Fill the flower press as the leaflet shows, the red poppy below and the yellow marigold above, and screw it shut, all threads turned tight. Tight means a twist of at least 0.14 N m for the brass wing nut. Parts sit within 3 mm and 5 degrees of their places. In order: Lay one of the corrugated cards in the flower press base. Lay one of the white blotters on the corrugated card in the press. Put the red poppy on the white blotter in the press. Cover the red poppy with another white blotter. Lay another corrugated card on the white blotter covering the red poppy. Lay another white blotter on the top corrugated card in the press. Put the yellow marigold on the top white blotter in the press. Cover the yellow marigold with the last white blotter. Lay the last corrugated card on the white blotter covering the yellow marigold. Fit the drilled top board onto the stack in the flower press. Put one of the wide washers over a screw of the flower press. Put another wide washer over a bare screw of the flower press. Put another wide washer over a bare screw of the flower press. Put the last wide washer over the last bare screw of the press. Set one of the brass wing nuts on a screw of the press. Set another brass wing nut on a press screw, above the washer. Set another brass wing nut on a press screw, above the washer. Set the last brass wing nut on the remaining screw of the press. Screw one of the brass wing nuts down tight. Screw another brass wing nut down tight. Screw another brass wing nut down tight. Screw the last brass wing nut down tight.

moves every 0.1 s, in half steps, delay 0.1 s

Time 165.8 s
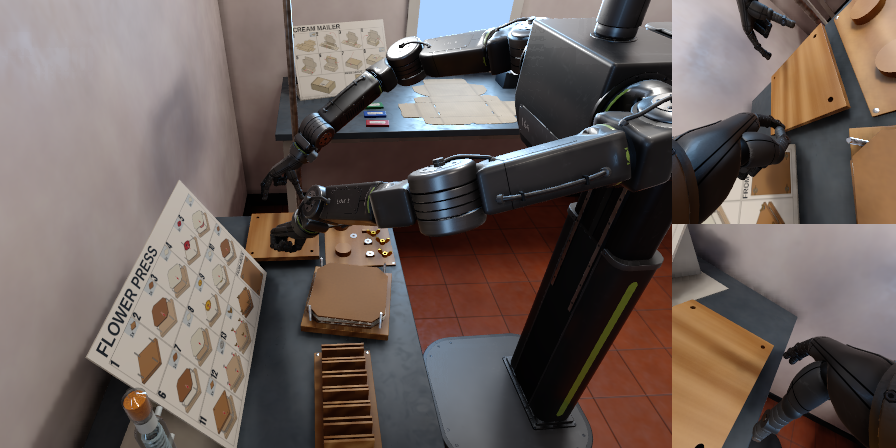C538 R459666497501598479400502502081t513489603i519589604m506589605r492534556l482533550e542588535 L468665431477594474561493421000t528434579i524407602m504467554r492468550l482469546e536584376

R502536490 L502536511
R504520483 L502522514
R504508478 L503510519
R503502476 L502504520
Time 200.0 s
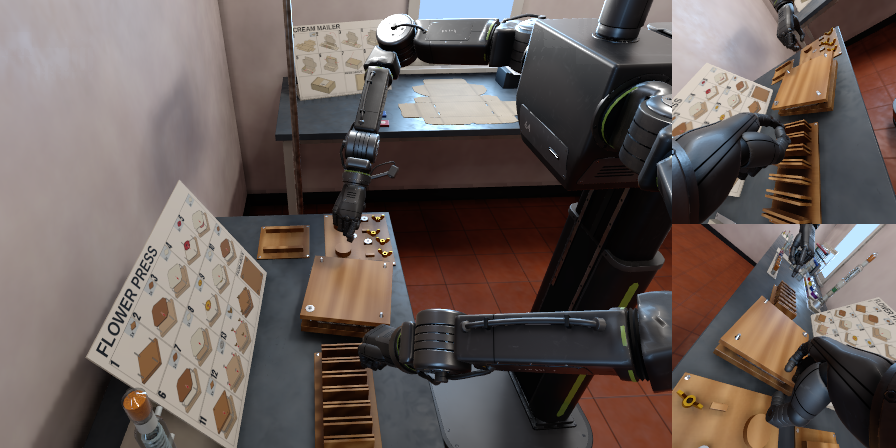C538 R507658449499600500472500404018t514518590i514560592m505537563r492534555l482533550e535573529 L516651353500600500561500421000t528434579i524407601m504467554r492468550l482469546e589570312

R542556578501490499500
R531558556
R522550537
R514532522e514526509
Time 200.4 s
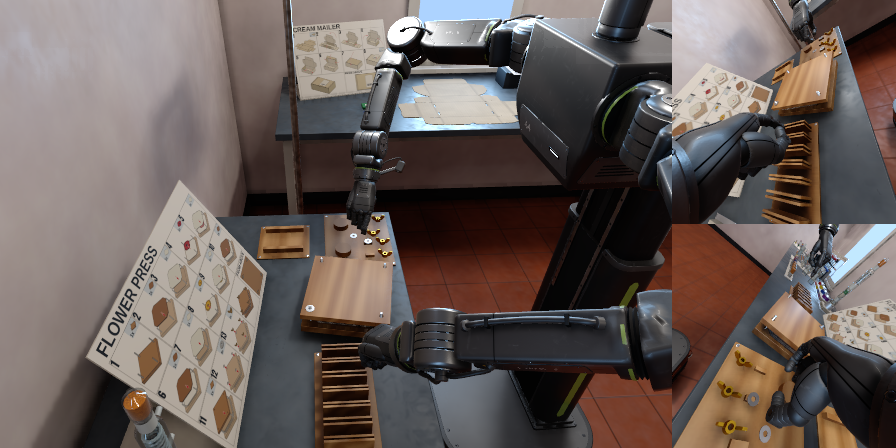C538 R514666462500600500479500402018t514518590i514560592m505537563r492534555l482533550e542577539 L516651353500600500561500421000t528434579i524407601m504467554r492468550l482469546e589570312

Re508514506
hold
hold
hold
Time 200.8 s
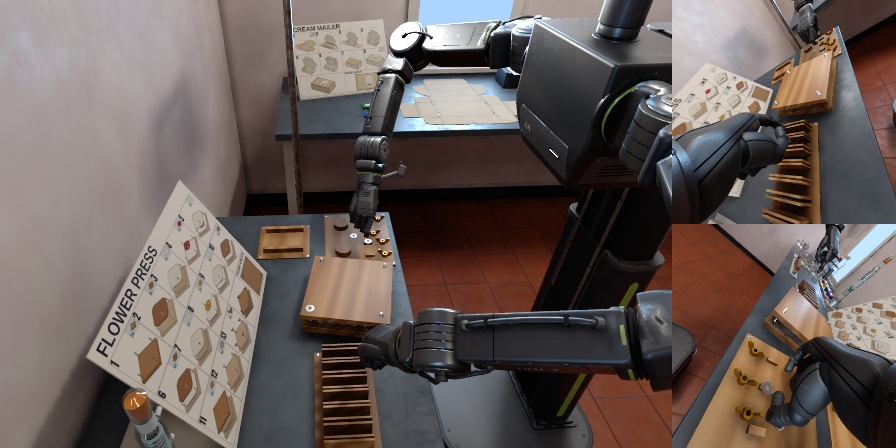C538 R516670465500600500479500402018t514518590i514560592m505537563r492534555l482533550e544580540 L516651353500600500561500421000t528434579i524407601m504467554r492468550l482469546e589570312

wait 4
R501500499
R500500497
hold
hold
hold
R503510500
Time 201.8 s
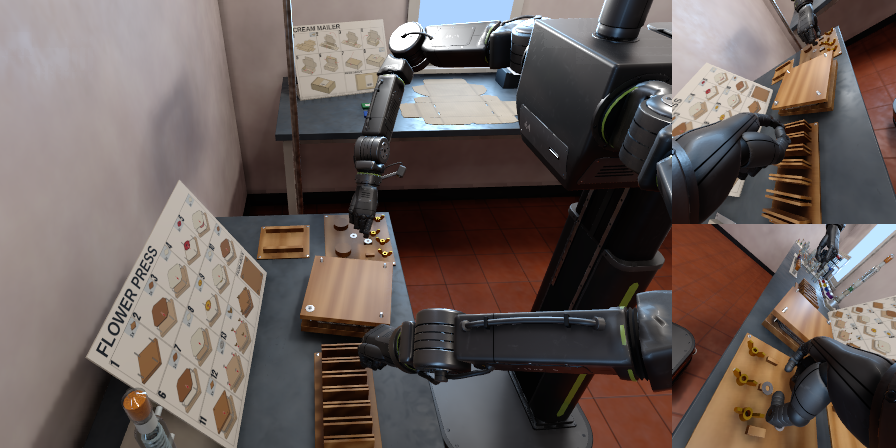C538 R515670464500600500479500402018t514518590i514560592m505537563r492534555l482533550e544580540 L516651353500600500561500421000t528434579i524407601m504467554r492468550l482469546e589570312

R503524500
R501538499
R501544499t500503500i500497500
R501540499t501505500i501495500
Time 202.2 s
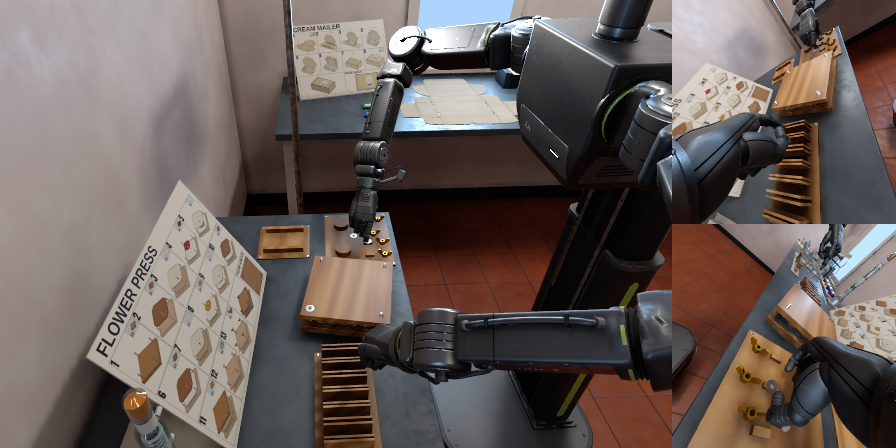C538 R515674464500600500479500402018t514518590i514560592m505537563r492534555l482533550e544582539 L516651353500600500561500421000t528434579i524407601m504467554r492468550l482469546e589570312

R501530501i501495500
R503518500i501495500
Rt500502500i500495500
Ri500495500
